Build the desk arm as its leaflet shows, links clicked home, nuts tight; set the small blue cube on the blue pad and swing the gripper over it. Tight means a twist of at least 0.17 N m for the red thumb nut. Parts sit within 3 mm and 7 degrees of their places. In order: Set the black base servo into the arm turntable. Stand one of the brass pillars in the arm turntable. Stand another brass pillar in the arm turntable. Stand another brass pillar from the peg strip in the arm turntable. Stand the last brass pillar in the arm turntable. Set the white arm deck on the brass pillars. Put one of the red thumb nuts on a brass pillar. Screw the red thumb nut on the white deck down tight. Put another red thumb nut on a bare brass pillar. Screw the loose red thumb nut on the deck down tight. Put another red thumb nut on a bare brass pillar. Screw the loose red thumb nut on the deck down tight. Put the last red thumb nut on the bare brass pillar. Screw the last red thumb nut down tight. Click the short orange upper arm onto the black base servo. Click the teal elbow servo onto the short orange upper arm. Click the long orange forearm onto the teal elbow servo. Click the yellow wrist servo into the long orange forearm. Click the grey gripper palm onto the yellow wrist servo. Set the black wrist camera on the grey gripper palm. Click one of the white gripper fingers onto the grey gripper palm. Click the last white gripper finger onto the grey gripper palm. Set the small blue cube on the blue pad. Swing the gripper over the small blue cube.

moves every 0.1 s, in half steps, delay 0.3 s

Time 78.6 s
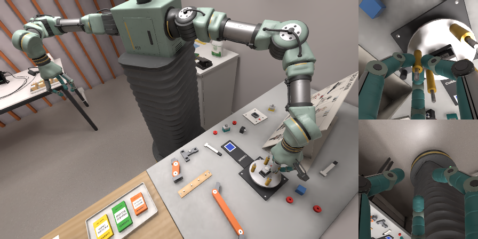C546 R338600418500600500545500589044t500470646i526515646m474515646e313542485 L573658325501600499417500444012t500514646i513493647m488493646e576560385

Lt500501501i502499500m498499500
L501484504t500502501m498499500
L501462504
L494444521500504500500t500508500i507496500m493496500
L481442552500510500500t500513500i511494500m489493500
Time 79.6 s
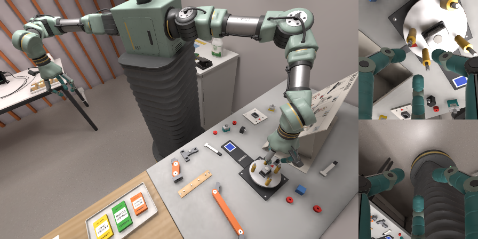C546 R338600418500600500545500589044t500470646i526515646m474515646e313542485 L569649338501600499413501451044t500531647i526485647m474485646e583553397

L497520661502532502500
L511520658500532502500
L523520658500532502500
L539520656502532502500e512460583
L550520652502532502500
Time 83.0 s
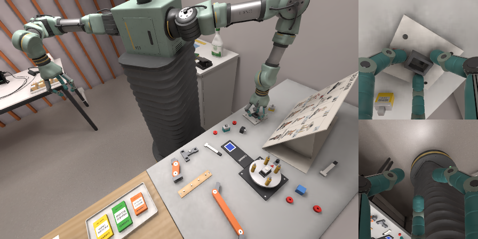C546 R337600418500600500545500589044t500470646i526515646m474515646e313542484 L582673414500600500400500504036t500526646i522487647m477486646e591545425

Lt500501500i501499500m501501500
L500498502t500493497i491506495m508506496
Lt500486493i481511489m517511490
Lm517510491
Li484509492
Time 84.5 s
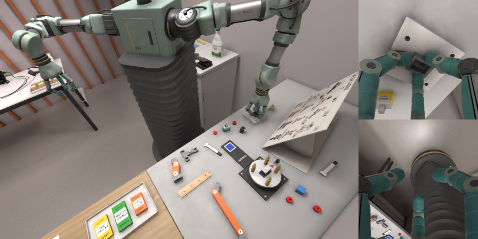C546 R338600418500600500545500589044t500470646i526515646m474515646e313543484 L582670413500600500400500504024t500520646i516491645m482489646e591542425

L471402403500454502500e473422464
L465408388500448502500
L461418381498444502500i481512488
L460430373498440500500
L459444369498436500500
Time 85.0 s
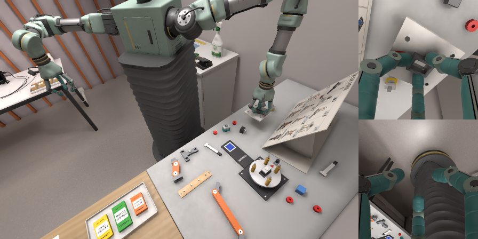C546 R337600418500600500545500589044t500470646i526515646m474515646e313542484 L578650398500600500402500478023t500520646i515491645m482489645e587525419

L458460363500434502500
L455474360500432502500
L455486356498432502500
L455494356498430500500
L457502357498430500500m521515487
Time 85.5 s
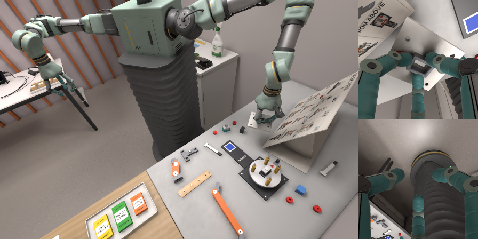C546 R337600419500600500545500589044t500470646i526515646m474515646e313542485 L570639368499600500424500436023t500520646i516491645m482489645e585527412

L457506359500432500500
L457510359500432500500
L456512361500432500500
L459514371498436500500
L464512386498444500500e440594423
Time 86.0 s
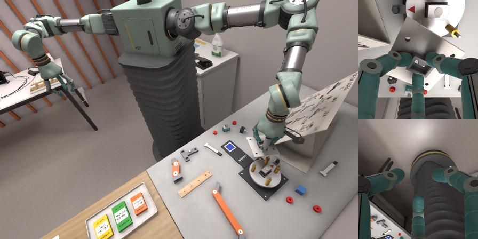C546 R338600418500600500545500589044t500470646i526515646m474515646e313542485 L561640337499600500466500406023t500520646i515491645m482489645e582547395

L473508411498458498500
L479504435498470498500
L488500466500482498500
L494498487
hold
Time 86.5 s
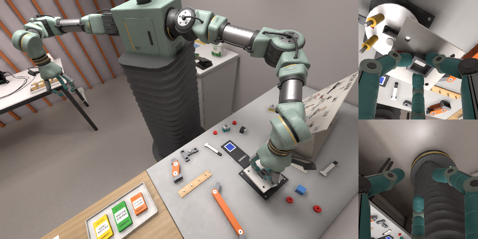C546 R338600418500600500545500589044t500470646i526515646m474515646e313542485 L554643313498600500504500400023t500520646i515491645m482489645e571566380

Li482511489m521516487
hold
L503498506498502500500
L514498520
L529498538
L542500556498500500500
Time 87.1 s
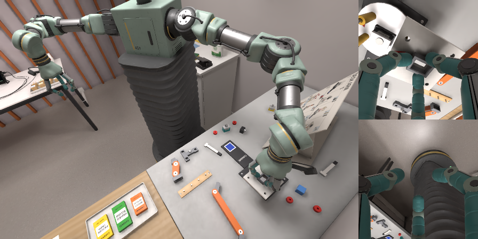C546 R338600419500600500545500589044t500470646i526515646m474515646e313542485 L553644311499600500508500400023t500520646i515491645m482489646e569567378

L548500565
L545500561498502500500
L537500550
L525500536
L514498524
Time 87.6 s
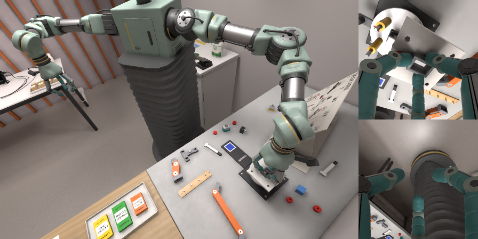C546 R338600419500600500545500589044t500470646i526515646m474515646e313542485 L560644320499600499508499400023t500520646i515491645m482489646e577560386

L506498513
L503500506
L501506504
L500508502
L501510504t499481490m520517486
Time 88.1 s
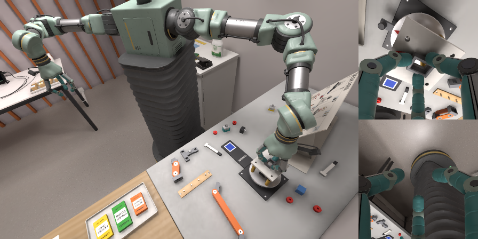C546 R337600418500600500545500589044t500470646i526515646m474515646e313542485 L564645326499600498507498400023t500520646i515491645m482489646e579556389

L500512502
hold
hold
hold
hold
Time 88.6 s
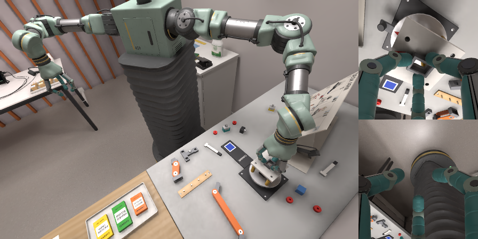C546 R338600418500600500545500589044t500470646i526515646m474515646e313542485 L564648326498600498507499400023t500520646i515491645m481490645e579557389

Lt499481490i483511490m521517486
L499498504
hold
L499500504
L501502504
L500504502
L498508502
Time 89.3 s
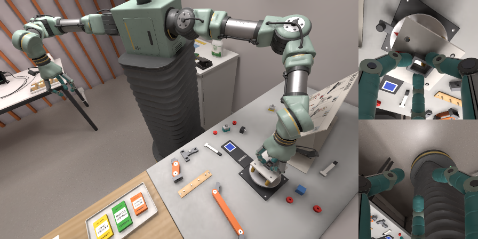C546 R338600418500600500545500589044t500470646i526515646m474515646e313542485 L564648326499600498507498400023t500520646i515491645m481490645e579557389

L498512502
L498512502
hold
hold
hold
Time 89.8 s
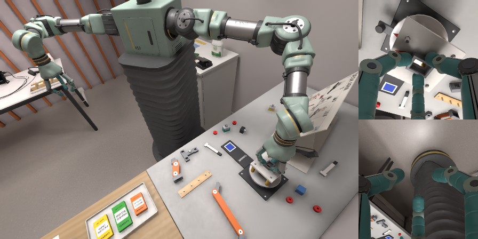C546 R337600419500600500545500589044t500470646i526515646m474515646e313542485 L565650326498600498507498400023t500520645i516491646m482489645e578558388

hold
Lt499486494i488509494m516513491
Lt500495498i496503498m506505497
Lt500501500i501500500m499500500
L500500502t500502500i502499500m498499500
Lt500503500i502498500m498499500
Lt500503500i503498500m497498500
hold
